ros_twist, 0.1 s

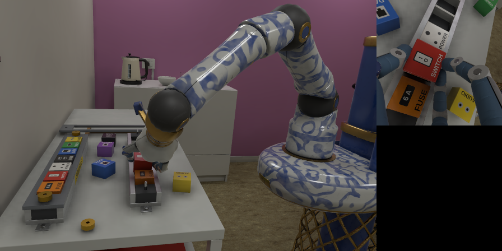R 567 56 929, -1 -75 -67, -99 8 -7, 31, tips 0 -49 148, 9 6 147, -9 7 147. Base. Camera 679 726 1214, -28 -92 -28, -96 27 6

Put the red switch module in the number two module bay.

twist: {linear: {x: 0.005, y: 0.000, z: -0.017}, angular: {x: 0.00, y: 0.00, z: 0.00}}
gripper: {position: 0.016}
thumb: {thumb_x: 0.000, thumb_y: 0.000, thumb_z: 0.000}
index: {index_x: 0.000, index_y: 0.000, index_z: 0.000}
middle: {middle_x: 0.000, middle_y: 0.000, middle_z: 0.000}
cmd_vel: {linear: {x: 0.000, y: 0.000}, angular: {z: 0.00}}
